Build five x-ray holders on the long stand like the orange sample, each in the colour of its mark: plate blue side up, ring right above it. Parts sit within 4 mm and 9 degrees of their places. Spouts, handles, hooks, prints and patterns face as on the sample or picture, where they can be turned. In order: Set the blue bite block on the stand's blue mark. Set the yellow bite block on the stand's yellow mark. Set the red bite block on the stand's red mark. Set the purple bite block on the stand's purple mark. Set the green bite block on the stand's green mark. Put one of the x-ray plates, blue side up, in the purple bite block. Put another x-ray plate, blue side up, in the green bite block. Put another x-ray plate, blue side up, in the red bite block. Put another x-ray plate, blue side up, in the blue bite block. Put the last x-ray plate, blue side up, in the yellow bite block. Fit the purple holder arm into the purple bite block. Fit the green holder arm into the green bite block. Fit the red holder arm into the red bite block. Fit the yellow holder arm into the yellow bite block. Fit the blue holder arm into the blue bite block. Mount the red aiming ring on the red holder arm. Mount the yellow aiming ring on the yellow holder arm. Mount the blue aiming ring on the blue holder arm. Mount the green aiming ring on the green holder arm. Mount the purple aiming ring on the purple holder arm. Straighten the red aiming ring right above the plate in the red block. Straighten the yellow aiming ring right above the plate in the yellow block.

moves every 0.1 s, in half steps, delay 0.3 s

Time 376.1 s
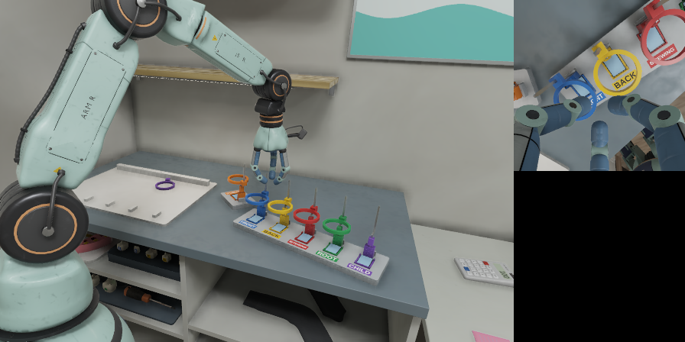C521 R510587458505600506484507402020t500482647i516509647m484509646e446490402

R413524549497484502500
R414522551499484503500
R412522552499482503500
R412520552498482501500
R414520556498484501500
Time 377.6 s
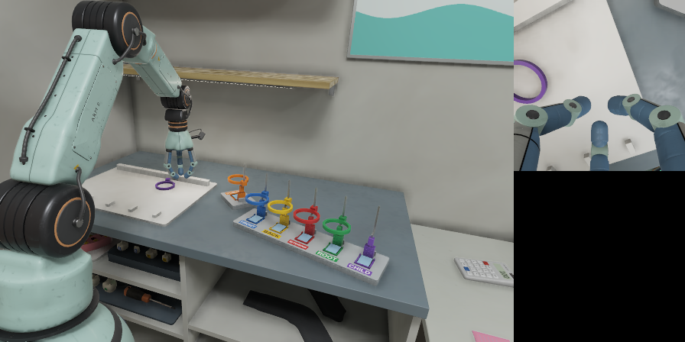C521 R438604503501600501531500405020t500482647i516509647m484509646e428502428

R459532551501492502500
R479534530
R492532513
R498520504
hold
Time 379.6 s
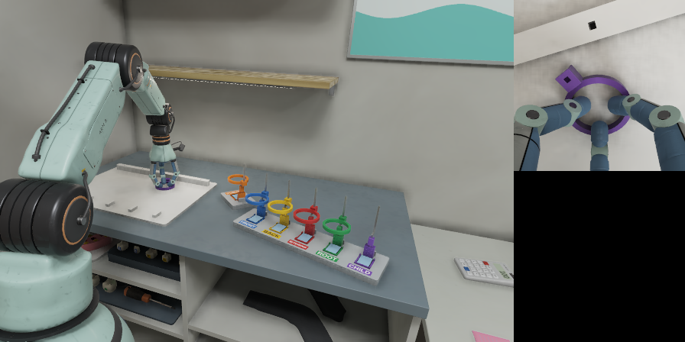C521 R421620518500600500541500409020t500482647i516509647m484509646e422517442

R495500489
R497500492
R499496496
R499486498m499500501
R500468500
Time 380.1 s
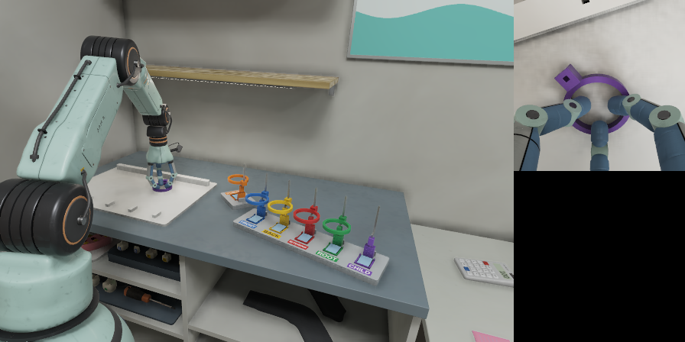C521 R420620515500600500541500409020t500482647i516509647m485509646e422514440

R500456500
R500470500
hold
hold
hold
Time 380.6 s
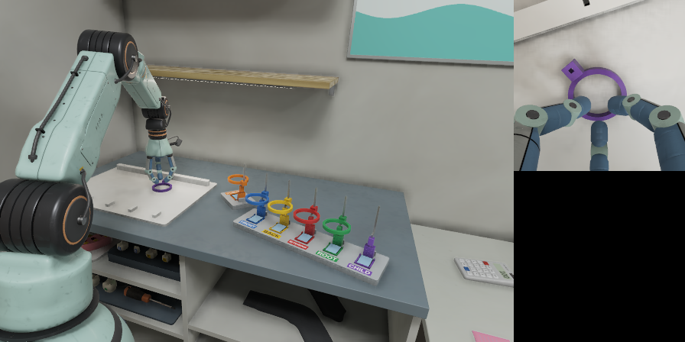C521 R420613514500600500541500409021t500482647i516509647m484509647e422511437

R500488512500496500500t500496500i503502500m497502500
R500478522503490501500
R498484523504478499500
R499494517504470499500
R500498512504466499500
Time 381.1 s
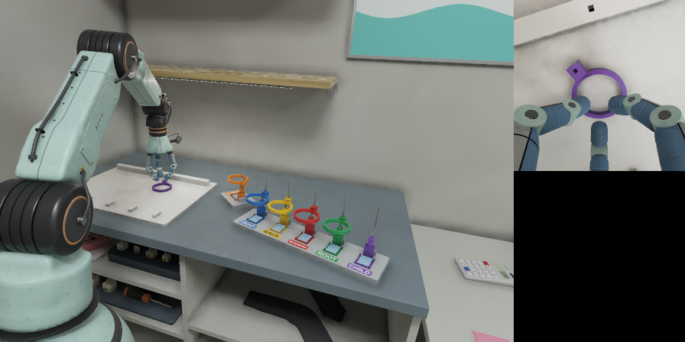C521 R420611516500600500543500410024t500480647i517510647m483510647e422511438

R499498510507464500500
R500498507507464500500
R499498506506466498500
R499500506508466497500
R499500506508466497500
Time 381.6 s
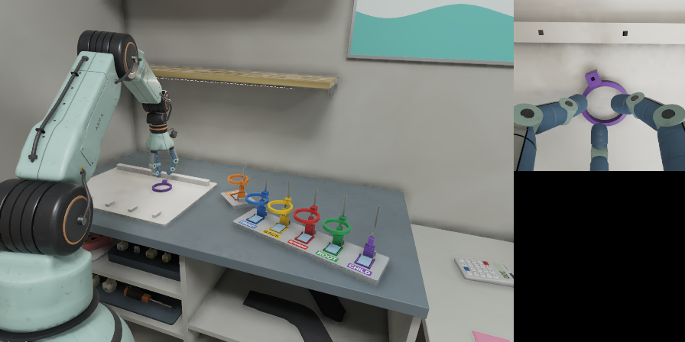C521 R420609520500600506568504427028t500478647i519511647m481511647e422512438

R502498506505466497500
R502500506505464497500
R499500506507464496500
R499498506507466496500
R499498506507466496500
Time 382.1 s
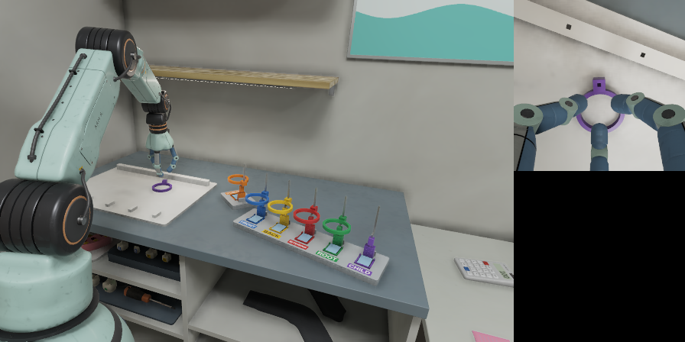C521 R420609522499599512590506457028t500478647i519511647m481511647e422510436

R500500507507466496500
R500500507506466494500
R500498507507466493500
R499498506507466493500
R501498504507466493500
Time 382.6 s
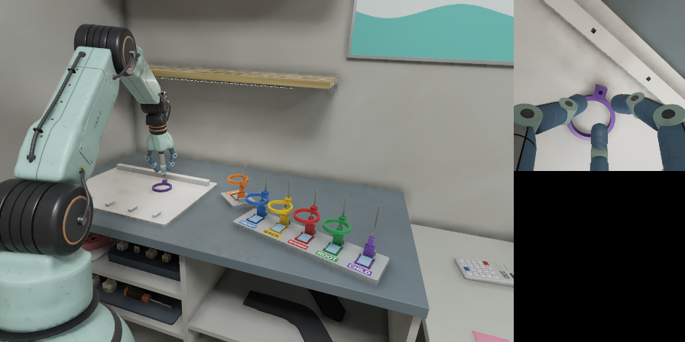C521 R420609524499598519599503489028t500478647i519511647m481511647e422509435

R501500504506466494500
R500502507507466493500
R500504507506466491500
R499506506506466491500
R501510504506466491500
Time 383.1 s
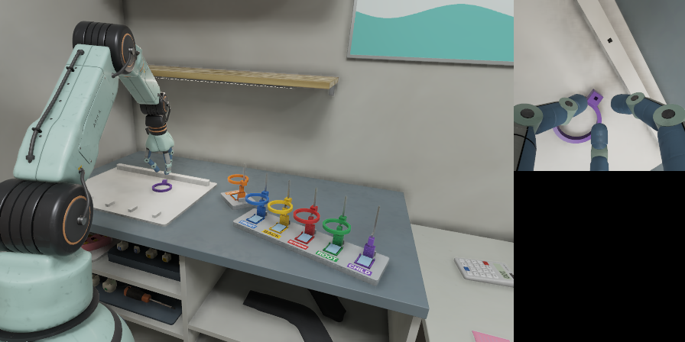C521 R420609526499597525597495522028t500478647i519511647m481511647e422507434

R501514504506470491500
R499522503506478494500
R498526501502486496500
R500518500501492497500
hold
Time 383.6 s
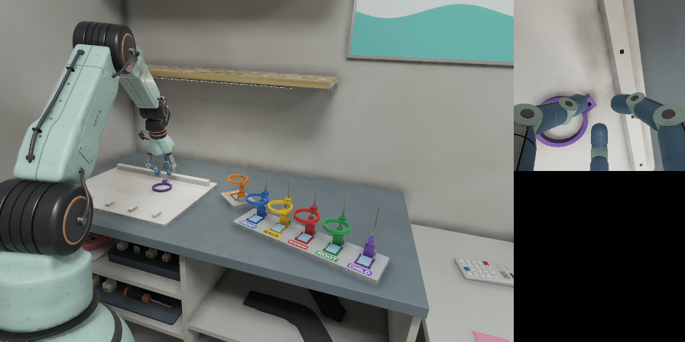C521 R420611528499595530587486547028t500478647i519511647m481511647e422508434

hold
hold
R503510501
R504522502
R503524501
R500518500
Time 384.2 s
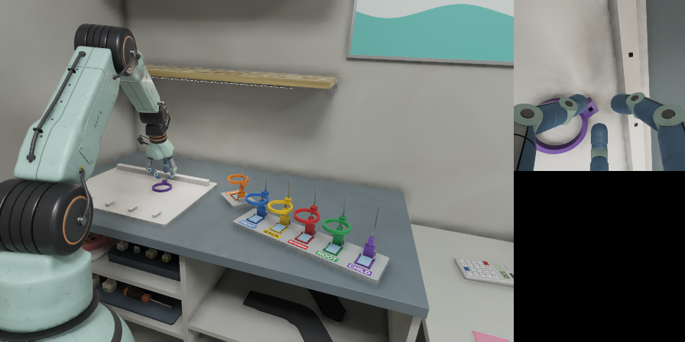C521 R420615528499595531584484551028t500478647i519511647m481511647e422509435

R500514500
R500510500
hold
hold
Rt500505500i496498500m505497499
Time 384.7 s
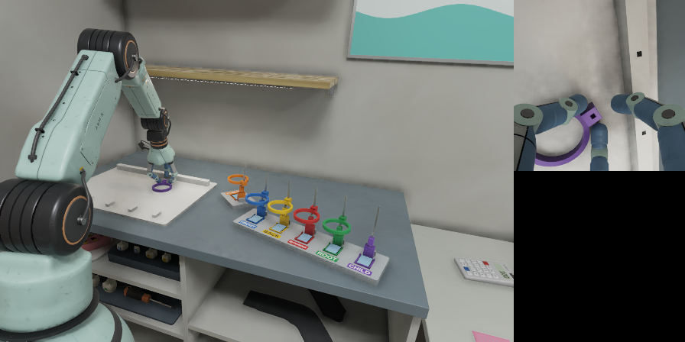C521 R420620528499595531584485551028t500478647i519511647m481511647e422511437

hold
Rt500505500i496498500m505497500
Rt500505500i496497500m504497500
Rt500505500i496497500m504497500
Rt500500499i495497500m500500499
Ri495498500m499500499
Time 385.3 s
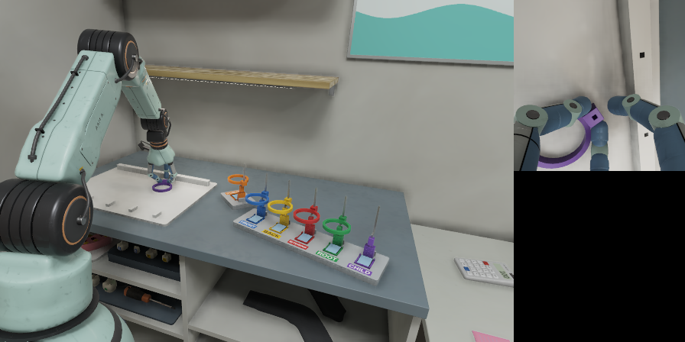C521 R420620528499595530584485551018t500482647i515509647m486509647e422511437

Rt500499499i495498500
Ri495497500
Ri495497499
Ri498499499m501499500
Rt500505498i494496496m507496497
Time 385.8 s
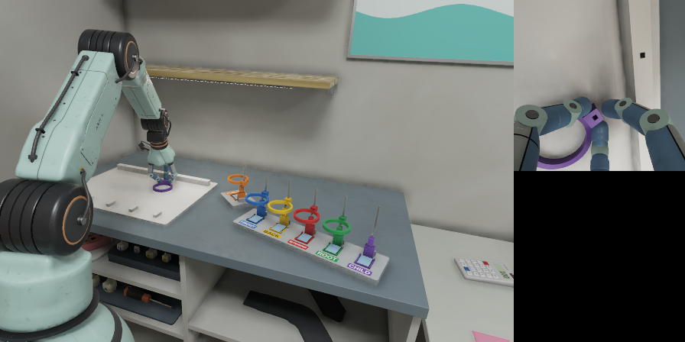C521 R420620528499595531584485551013t500482646i508505647m485509647e423511437

Rt500509496i490494493m513492493
Rt500511495i487493491m515491492
Rm513492492
hold
Ri489494493
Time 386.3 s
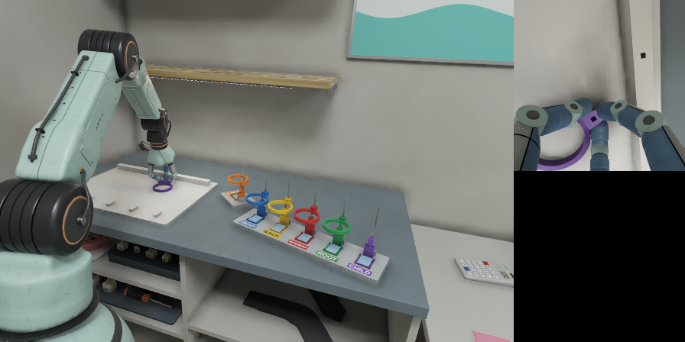C521 R420620528499595530584485551008t500484645i505503645m487508646e423511437

hold
Rm512491493
R500492500
R501472497
R508452487500502500500
R523442466500504500500
R537446447500506500500
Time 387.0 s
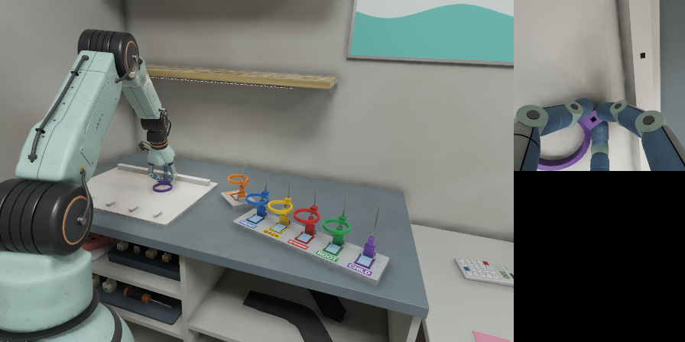C521 R420619528499595531584485551008t500484645i505503645m488508645e423510436

R555466431498508501500
R566486426498510501500
R573490429498510501500
R577488431497510499500t500510495i490494494m512490493
R581488433496512501500
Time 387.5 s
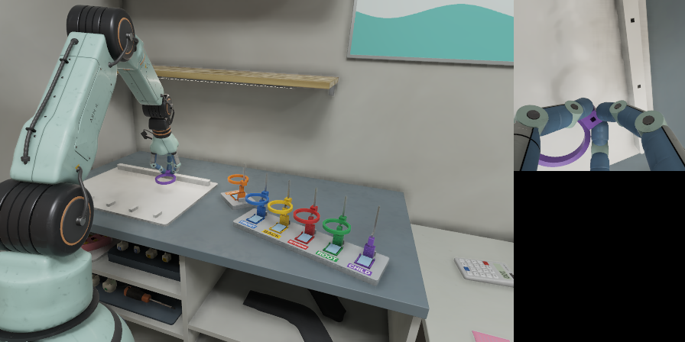C521 R430607515500595531587485547007t500484645i505502645m487508646e427498422

R582488435496512501500
R583488437497510499500
R583486437499510498500
R583486437497510499500
R583486437497510499500
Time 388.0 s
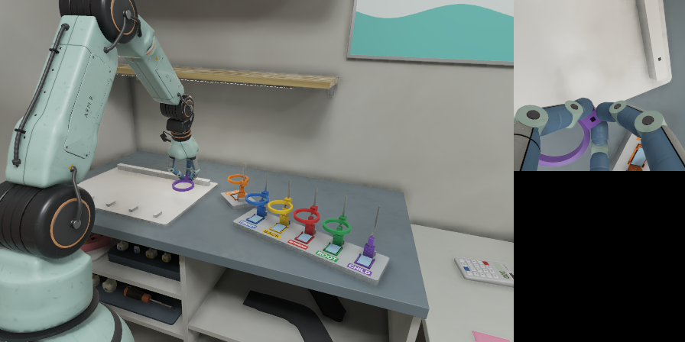C521 R452603496502596529592486538007t500484645i505502645m487508646e432491410

R584486438497512499500
R585486440497512499500t500511495i491495494m512490492
R584486443497510499500
R584484443499510498500
R584482443499510498500
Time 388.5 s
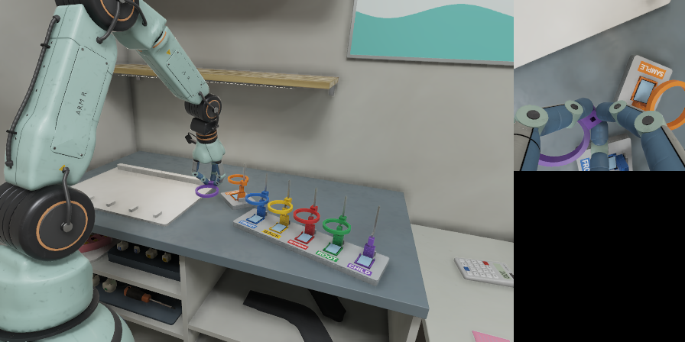C521 R473600480505596528595487529007t500484645i505502645m487508646e435488403

R586482444499510498500
R587482446498512501500
R588482445497512499500
R588482445499510498500
R589480447499510498500
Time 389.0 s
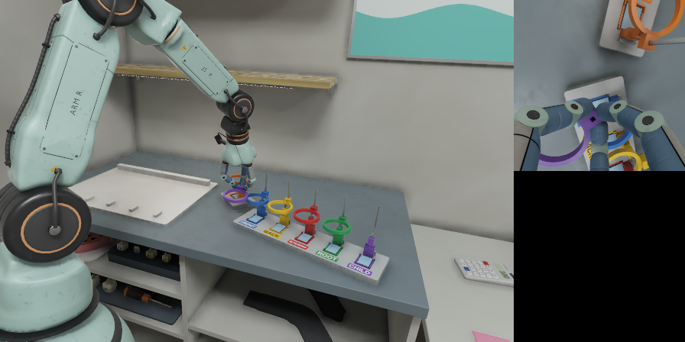C521 R500595463508596527597487519007t500484645i505502645m487508646e442487398

R589478449499512498500i492495495m512489492
R589478449499512498500
R590478448499512498500
R590480451500510500500
R591478453500510500500
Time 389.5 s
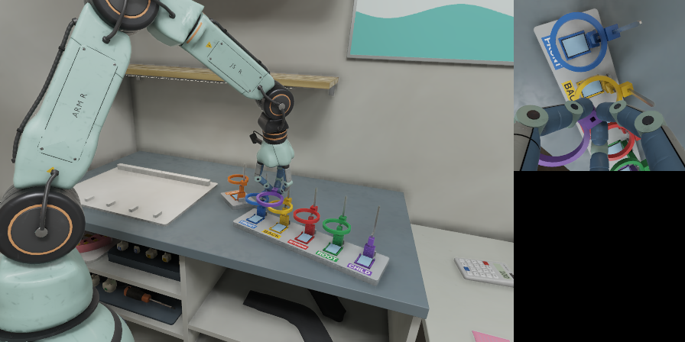C521 R525589448511596525599487509007t500484646i505502645m487507646e451490396

R591478453499510498500
R589478454499510498500
R593478456499512498500
R594478461499512498500
R589480468499510498500
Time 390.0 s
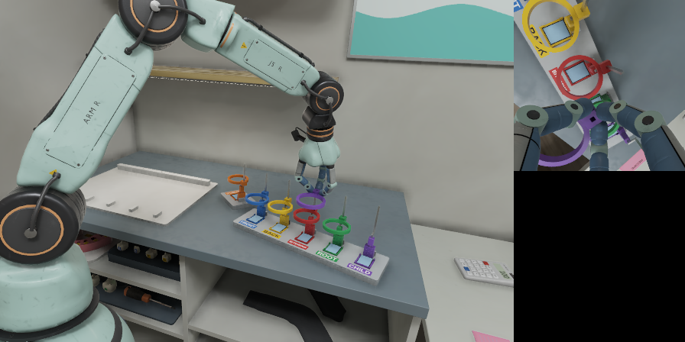C521 R550583435513596524599487500007t500484646i505502645m487507646e465496394

R580484477i493496496
R565492486502504499500
R548502493
R530510495
R513506498
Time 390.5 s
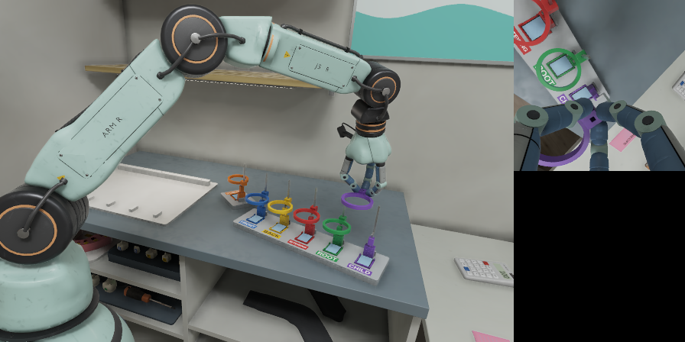C521 R573577426515596522599487492008t500484646i505502645m487507646e482508391

hold
R498500501
Rt499512494
hold
hold
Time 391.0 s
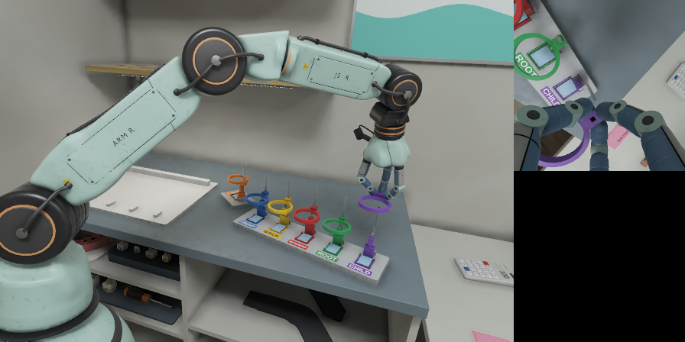C521 R579578425515596523599486491008t500484646i505502645m487507646e485511391

R507506507498498501500
R516514513498496504500
R515518512
R507516503
R500514500500500500500t499512494i494496496m512488491
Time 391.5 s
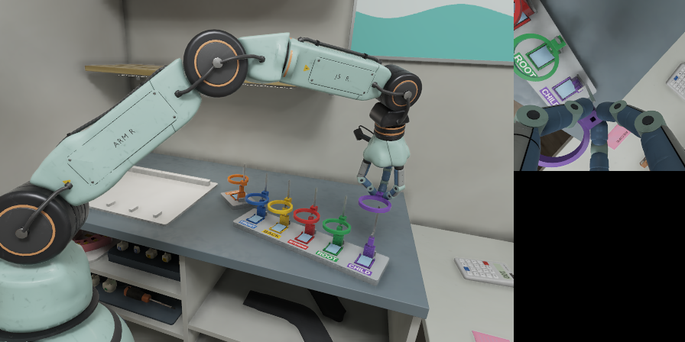C521 R581580427514597522599488492008t500484645i505502645m487507646e488515392

R499514498
R500512500
R500510500
R500510500
R500512500
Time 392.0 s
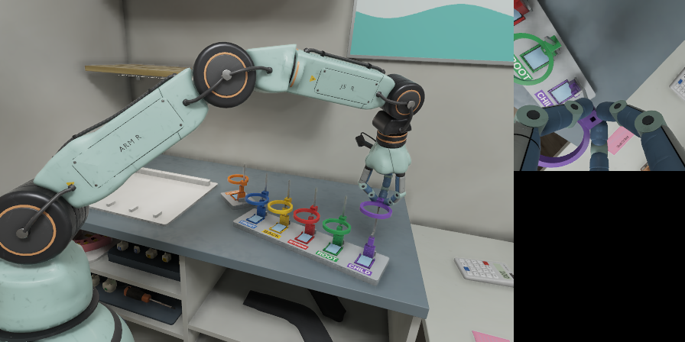C521 R581584427513597522599488493008t500484645i505502645m487507645e489517392

hold
hold
hold
R500514500
R500526500500502500500
R500540500
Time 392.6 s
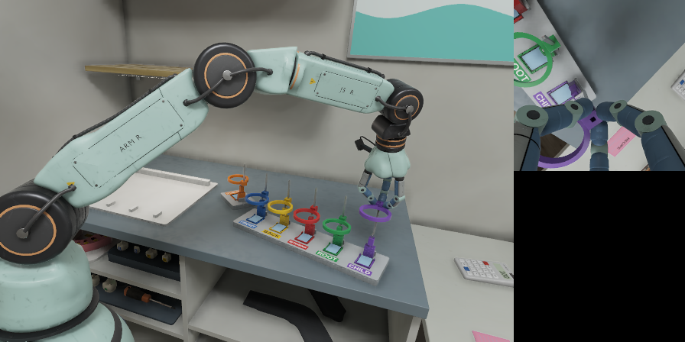C521 R581586427513597522599488493007t500484645i505502645m487507645e489517393

R500548500497504499500
R501552502
R499550503500502500500
R499546503500502500500
R500540500500504500500
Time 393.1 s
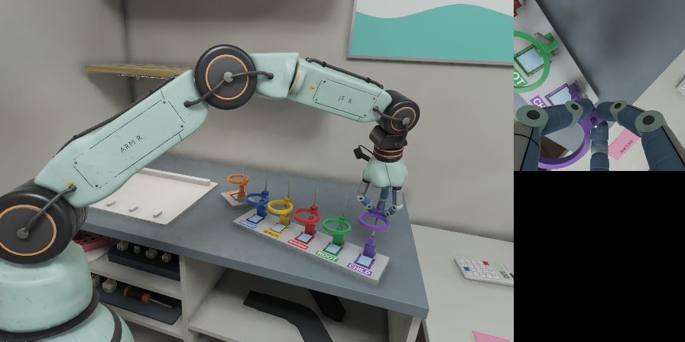C521 R581594427514597521599488491007t500484645i505502645m488508645e490518394

R500530500
R500522500
hold
hold
R500506500
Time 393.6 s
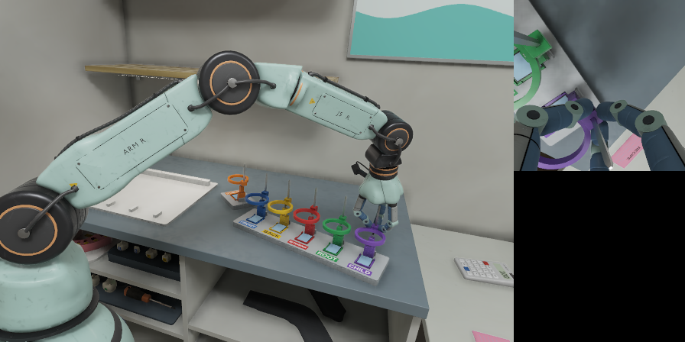C521 R581602427515597521599488488007t500484645i505502645m488508645e491520394

hold
Rt500509496i495497498m509491495
R500502500t500503498i498499499m503497498
R500500500t500499500i501500500m499500500
R500498500t500497500i503501500m497501500
Rt500495500i504502500m496502500
Rt500493500i512507500m494502500
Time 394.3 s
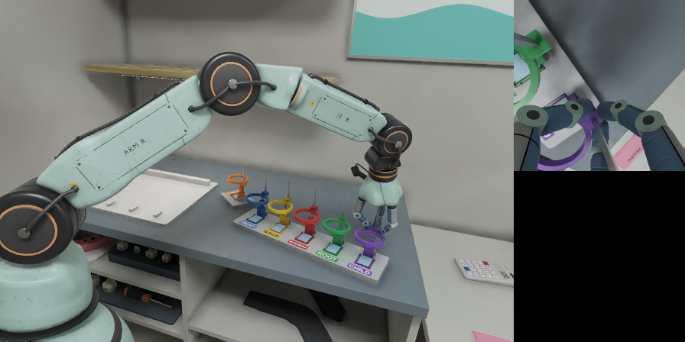C521 R581603428515597521599488488008t500484645i506503646m487508645e491520394

Rt500495501m495502501
Rt500499501i509506501m498501501
Ri504503501
R500496500
R500478500
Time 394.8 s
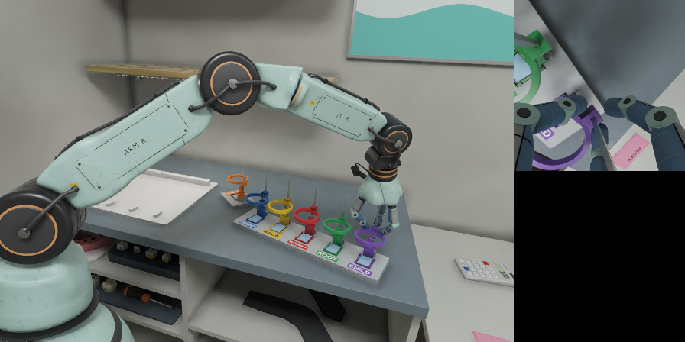C521 R581603428515597521599488488026t500477646i516509646m481511646e491520394

R502458499497498499500
R500442500496490501500
R501430502493480500500
R498436501492474498500
R495448503490470499500
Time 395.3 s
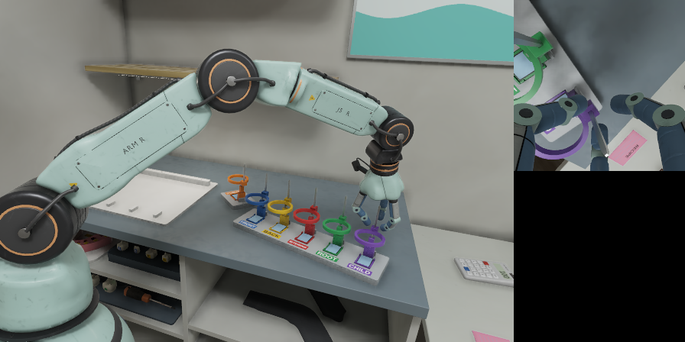C521 R581598427515597520599487489027t500478646i519511646m481511646e490519394

R483462514490468499500
R471474521490468499500
R461482525491466501500
R458490527489466502500
R460494526489468502500
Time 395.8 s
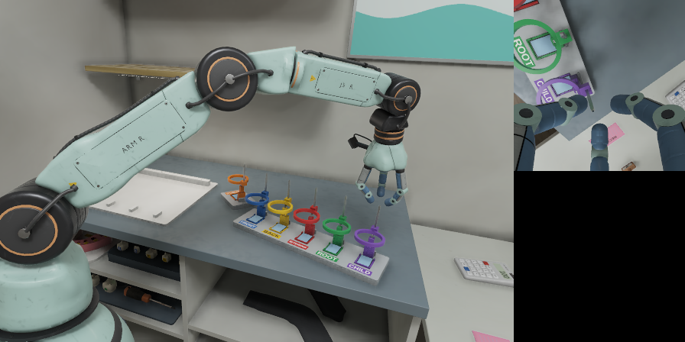C521 R579582429511598515597486518027t500478646i519511647m481511646e488517395

R459496529492468503500
R459494529492468503500
R458494527492468503500
R458494527492468503500
R459494529492468503500
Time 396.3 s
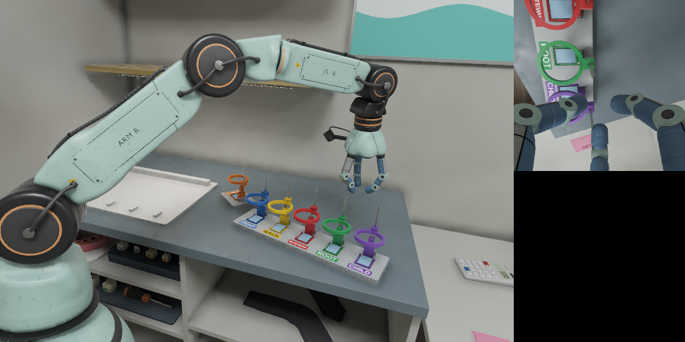C521 R568580436507599509588490546027t500478646i519511647m481511646e483513399

R459496529493468504500
R458498527493468504500
R456508528493472504500
R456520528495478503500
R468528521498486501500
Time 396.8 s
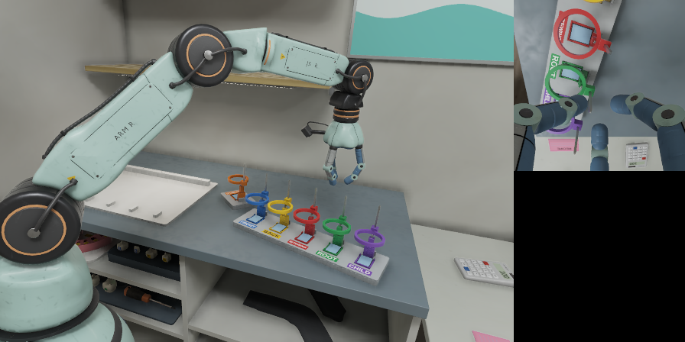C521 R556578444502600503568496573027t500478646i519511647m481511646e476509404

R482528512
R492518505
hold
hold
hold
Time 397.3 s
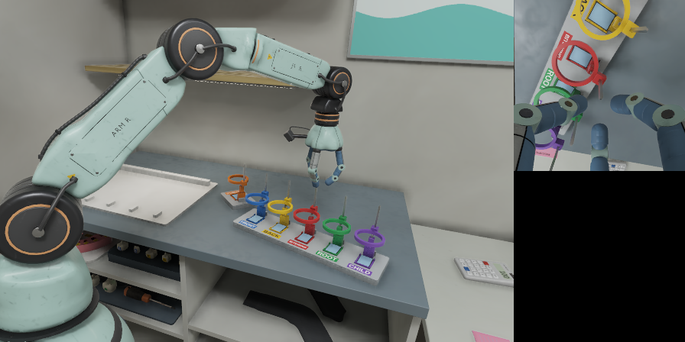C521 R547584449500600500557500582027t500478646i519511647m481511646e472507407

R498508501t500504500i496498500m504497500
R496520501
R496534501t500504500i496498500m504497500
R498544501t500504500i496497500m504498500
R498546501t500504500i496498500m504498500
R500544500t500504500i497498500
